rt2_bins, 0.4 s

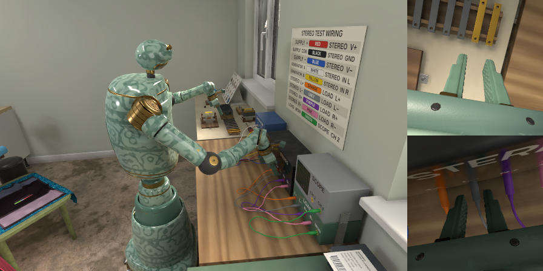R 629 -140 59, 40 0 -91, 0 -100 0, 23. L 444 505 160, 39 1 -92, 1 -100 -1, 23. Base. Camera 272 -1104 707, 2 91 -41, 100 -5 -7

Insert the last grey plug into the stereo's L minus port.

0 79 129 166 128 128 128 201 128 128 128 128 128 128 202 128 128 128
